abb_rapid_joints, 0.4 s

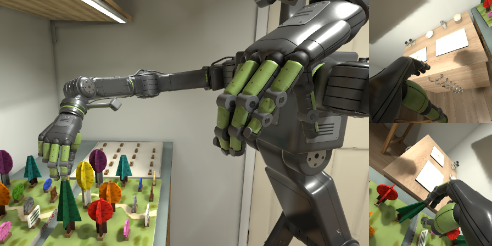R joints 79 31 -79 75 99 -51 -36, 596 -59 1011, 14 10 -98, 33 93 14, 26, tips 15 26 124, 24 68 126, 7 68 125, -10 40 66, -21 39 59. L joints 98 88 -59 126 -89 92 -143, 359 361 1203, 0 0 -100, -100 0 0, 96, tips 15 12 123, 21 -106 124, 4 -106 125, -13 -107 122, -28 -104 102. Torso joints 471. Base. Camera 553 587 1282, -36 -90 -24, -93 37 2
T_ROB_R: MoveAbsJ [79.5,31.3,-79.3,75.2,99.3,-50.6,-35.7], vmax, fine, tool0;
T_ROB_R: g_MoveTo 26.1;
T_ROB_R: Set_thumb [15.1,26.5,124.4];
T_ROB_R: Set_index [24.4,67.6,125.7];
T_ROB_R: Set_middle [6.6,67.6,125.4];
T_ROB_R: Set_ring [-9.7,39.9,65.7];
T_ROB_R: Set_little [-21.0,38.7,59.4];
T_ROB_L: MoveAbsJ [98.2,88.4,-58.9,126.0,-89.3,92.4,-142.6], vmax, fine, tool0;
T_ROB_L: g_MoveTo 96.0;
T_ROB_L: Set_thumb [15.0,12.0,123.1];
T_ROB_L: Set_index [21.1,-105.6,124.2];
T_ROB_L: Set_middle [4.0,-106.2,125.3];
T_ROB_L: Set_ring [-12.6,-106.9,121.5];
T_ROB_L: Set_little [-28.2,-104.4,102.2];
Set_torso [470.6];
Set_base [0.0,0.0,0.0];

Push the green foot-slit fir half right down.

T_ROB_R: MoveAbsJ [83.7,33.7,-78.8,82.8,97.4,-53.4,-27.5], vmax, fine, tool0;
T_ROB_R: g_MoveTo 26.4;
T_ROB_R: Set_thumb [15.0,26.6,124.4];
T_ROB_R: Set_index [23.5,67.4,126.0];
T_ROB_R: Set_middle [6.6,68.3,125.6];
T_ROB_R: Set_ring [-9.7,39.8,65.7];
T_ROB_R: Set_little [-20.7,38.8,59.5];
T_ROB_L: MoveAbsJ [98.3,88.6,-58.8,126.1,-89.1,92.5,-142.6], vmax, fine, tool0;
Set_base [-0.1,-0.1,0.0];
